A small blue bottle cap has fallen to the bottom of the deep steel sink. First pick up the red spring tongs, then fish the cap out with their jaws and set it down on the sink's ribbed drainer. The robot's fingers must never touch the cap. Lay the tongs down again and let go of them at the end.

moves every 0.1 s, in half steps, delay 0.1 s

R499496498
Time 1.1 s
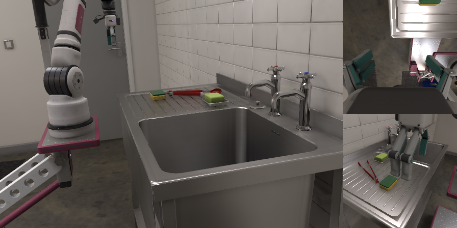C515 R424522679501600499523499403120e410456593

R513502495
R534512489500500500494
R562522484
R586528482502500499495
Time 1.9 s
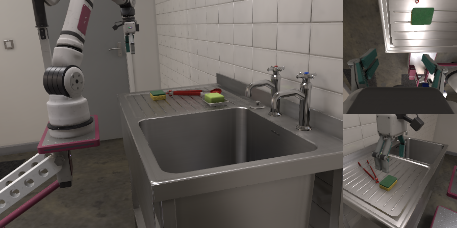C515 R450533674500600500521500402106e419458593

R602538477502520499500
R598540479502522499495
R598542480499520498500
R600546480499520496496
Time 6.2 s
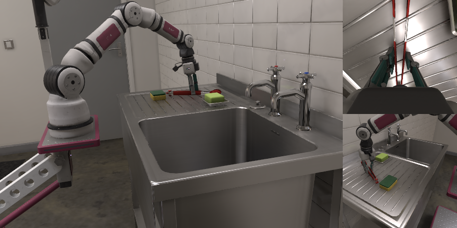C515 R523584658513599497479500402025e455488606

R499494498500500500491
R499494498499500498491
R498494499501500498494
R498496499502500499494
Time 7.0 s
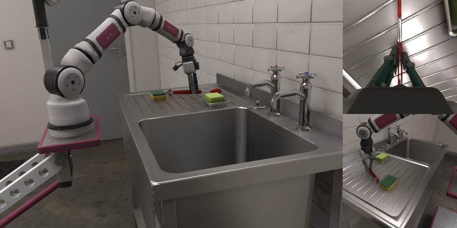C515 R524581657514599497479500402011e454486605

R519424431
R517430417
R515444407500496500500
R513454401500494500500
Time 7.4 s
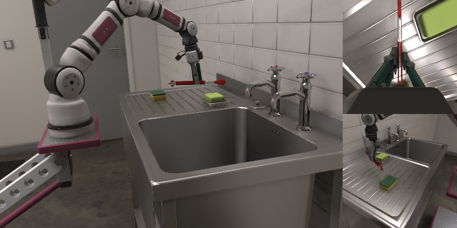C515 R528567643514599497479500402011e453476595

R513462393498492501500
R509474392498492501500
R507484391500492500500
R503494392500492500500
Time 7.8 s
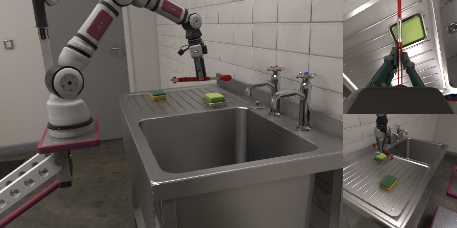C515 R531560621514599498484500401011e451467582

R501504392499490502500
R497514395500490506500
R496524398501492510500
R492534397500492516500
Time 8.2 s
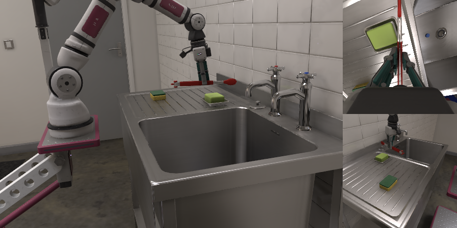C515 R531562598512599499491500400011e450462571

R489540402501490518500
R486548407501490518500
R483556411499492519500
R479564419499492521500
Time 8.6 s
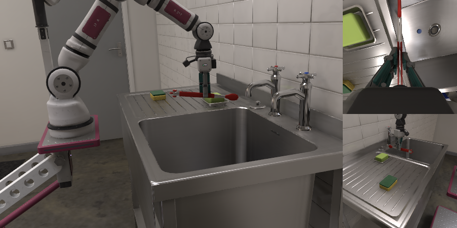C515 R529571576499600500499500400011e456465561

R476570426499492519500
R474576432499492519500
R474582439499494519500
R471584446499498519500
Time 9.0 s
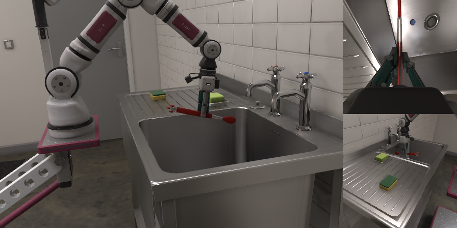C515 R525588560483599499505500400011e466472555

R469588452499500519500
R468592459499500519500
R468590465498500517500
R468590473499500513500
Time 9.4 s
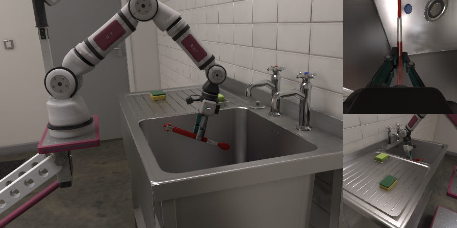C515 R519607549469595498506500400011e478485551

R472578480500500508500
R478558487
R486536493500500500527
R491514498
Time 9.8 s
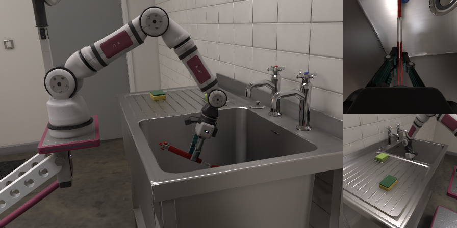C515 R513625545462592498506500400011e485497548

hold
hold
R500494500500500500497
hold
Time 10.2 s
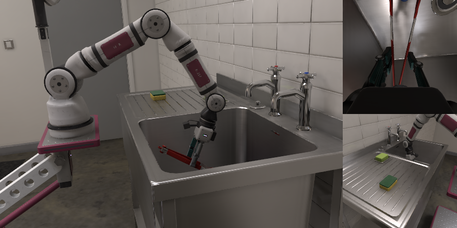C515 R512627544462592498506500400039e486498548

hold
R498496499
hold
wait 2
R496502499
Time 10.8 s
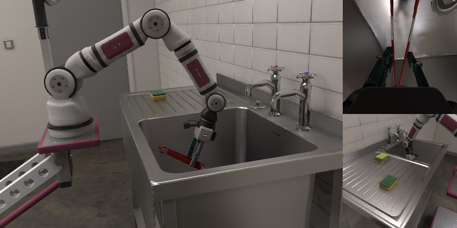C515 R512627544462592498506500400037e486498548

R491508496
R488514495
R490518494
R493522498
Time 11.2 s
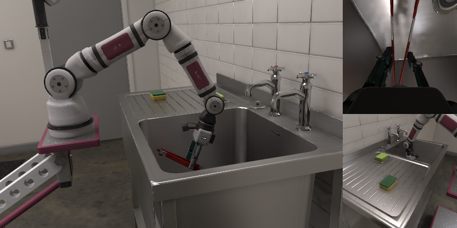C515 R510630543462592498506500400037e486499548

R496522499
R498516501
R500510500
R500504500
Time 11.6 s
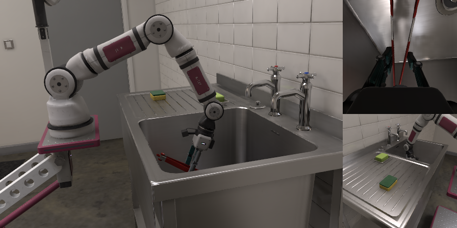C515 R510635543461592498506500400037e488503548

hold
hold
R498496501500500500490
R498496501500500500490
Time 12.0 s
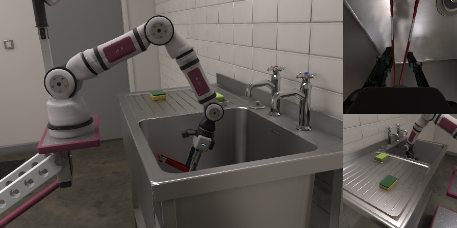C515 R510636543462592498506500400037e489504548

R498496501499500498490
R499496498499500498490
R498496499500500500490
R498496501500500500490
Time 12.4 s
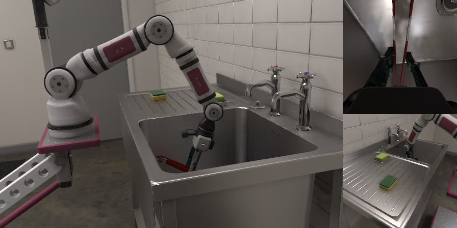C515 R510636543462593498506500400029e488503548

R498486501
R500470500
R499446498
R498424499
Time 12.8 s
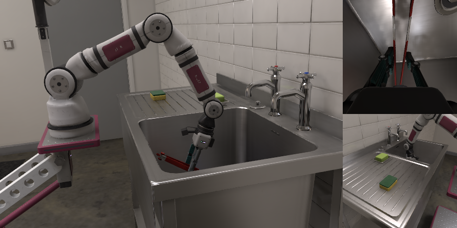C515 R510632543462593498506500400029e488502548

R498408501
R498402501
R500410500
R498430499
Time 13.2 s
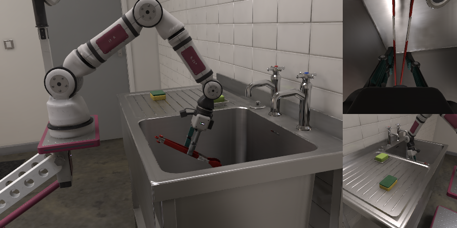C515 R510613543463593498506500400029e480488548

R498454499
R498480501
hold
hold
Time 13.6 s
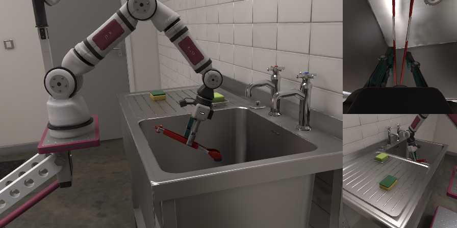C515 R510606543462593498506500400029e476482548

R498496499500498500500
hold
R500496500500500500500
hold
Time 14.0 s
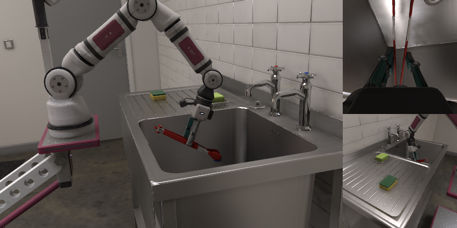C515 R510606543462592498506500400029e476482548

R498496501
hold
hold
R498496501
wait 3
R496474507
R492450519
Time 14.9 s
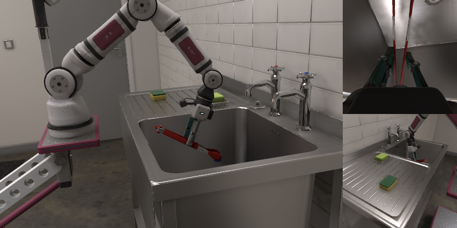C515 R510606543462592498506500400029e476482548

R487424530
R483410538
R480402542
R480404549501502502500
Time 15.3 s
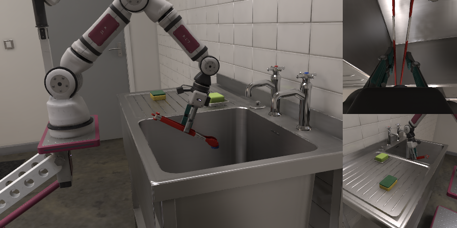C515 R508592549463593498506500400029e468473551

R479406553
R478410557
R477412564
R477418568500502500500
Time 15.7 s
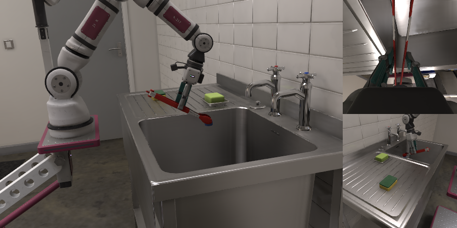C515 R503572561462593498505500400029e456463555

R474426573
R471432580501502502500
R471442586
R470450591
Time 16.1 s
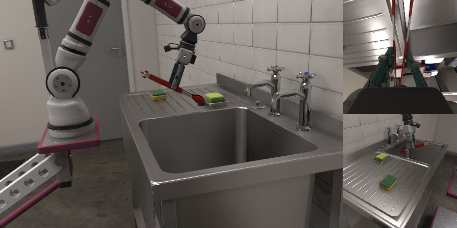C515 R498556577462593498504500400029e446458559

R467462595500502500500
R468474599
R467490602
R468506599
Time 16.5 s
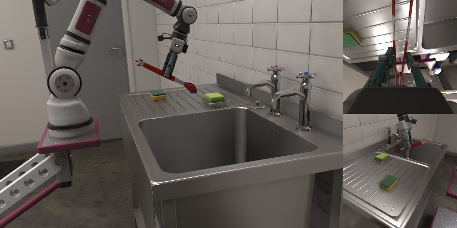C515 R491548598462593498503499400029e442456565

R470520599502502501500
R471532594
R476546581
R481552563
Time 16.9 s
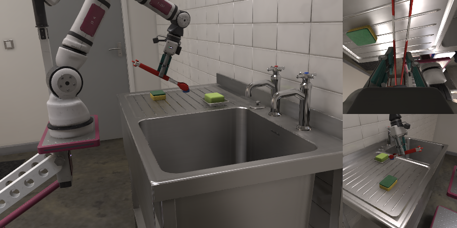C515 R485553620461592499502499400029e444460573

R489548536
R495538512
R498526501
R499514498
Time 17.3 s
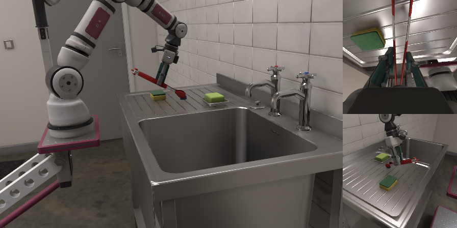C515 R482564629461592499502500400029e448464580

R499504496
R499500496500500500510
R499496498500500500509
hold
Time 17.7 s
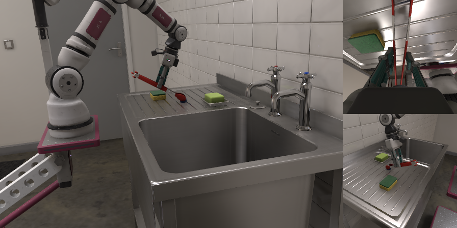C515 R482567629461592499502500400034e449465580

R499496498499500498497
hold
hold
hold
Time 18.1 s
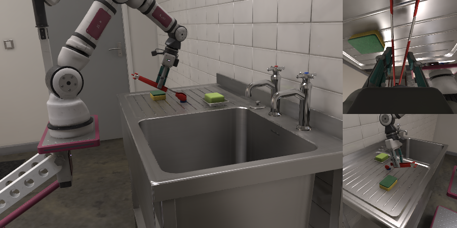C515 R483567629462592499502500400038e449465580

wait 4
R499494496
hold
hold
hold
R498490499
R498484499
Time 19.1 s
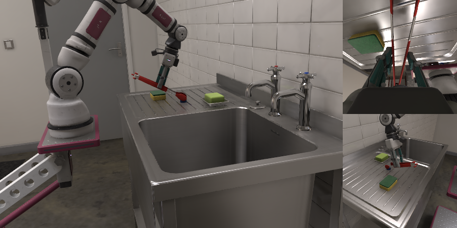C515 R483567628462593499502500400038e449465580

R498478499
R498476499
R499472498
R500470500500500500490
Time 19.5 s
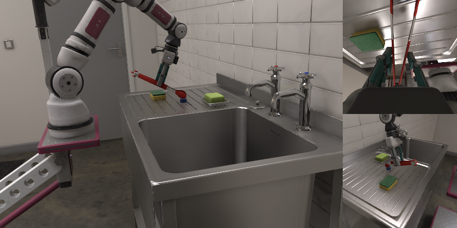C515 R482563628462592499502500400038e447464579

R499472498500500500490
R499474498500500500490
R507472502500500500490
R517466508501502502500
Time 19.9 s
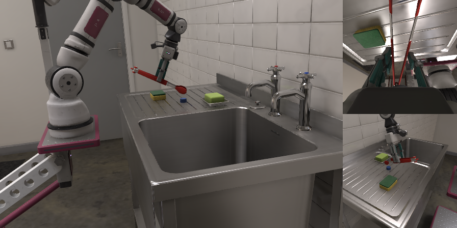C515 R483558629462593499502500400040e446462578

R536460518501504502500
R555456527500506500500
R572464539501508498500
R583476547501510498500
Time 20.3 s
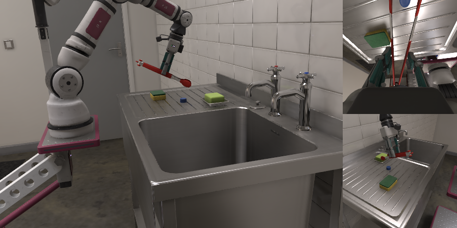C515 R491550633461592500499499400040e449466580

R586496552499512488490
R585516556498512476490
R574536555498510468472
R564552556499510463500
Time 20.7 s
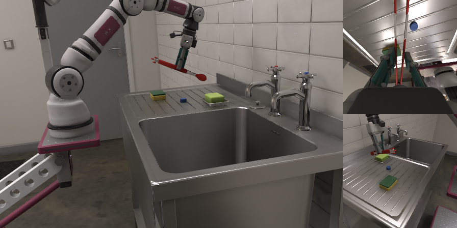C515 R509550644470595502491499400023e459478589

R551568553498510461500
R537578546497508464500
R523584540496504468500
R511580532497502472500
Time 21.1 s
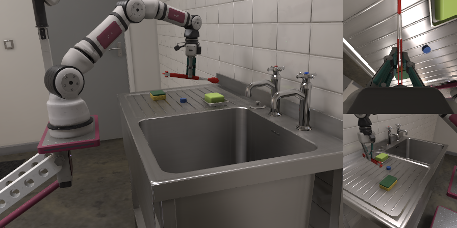C515 R521564655495600500484499401012e458484599

R501564520499500482500
R496550509500500492500
R498534501
R498520499
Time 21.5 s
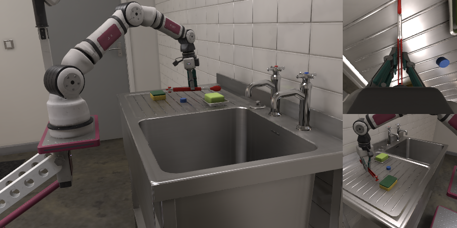C515 R522579661509600498483500401012e456488605

R499506498
R498500499
hold
hold
R498498499500500500540
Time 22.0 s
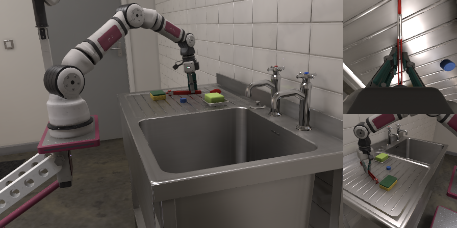C515 R522583661509600498484500401012e457489606

R498498499500500500540
R498498499500500500540
R499498498500500500531
hold
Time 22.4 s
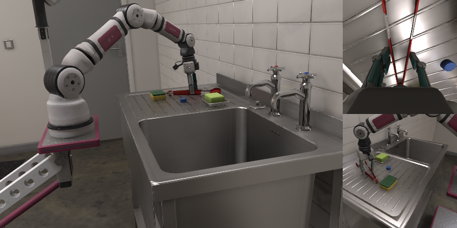C515 R522583661509600498484500401056e457489606

hold
R499482496
R499460496
R499434498502500499510
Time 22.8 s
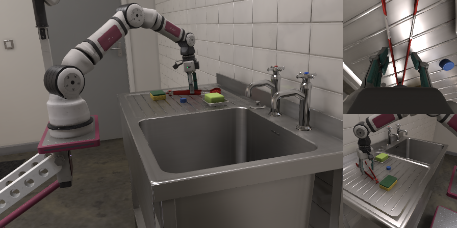C515 R522581661509600498484500401058e457489606

R499408498
R499396496500500500534
R499392498
R498404499498500501540
